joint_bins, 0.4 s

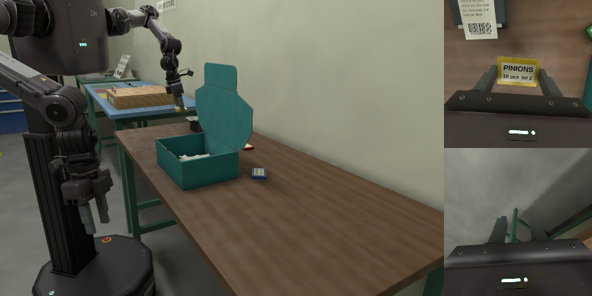R joints 69 74 -104 93 -50 -13 106, 426 -434 44, 14 -5 -99, 0 100 -5, 40. L joints 5 101 -34 135 -58 -23 -17, 304 367 157, 16 11 -98, 58 -81 0, 75. Torso joints 825. Base. Camera 876 -947 446, -25 91 -33, 96 27 0

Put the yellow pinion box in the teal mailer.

128 128 128 128 128 128 128 92 140 74 140 136 62 101 168 162 128 128 128 128
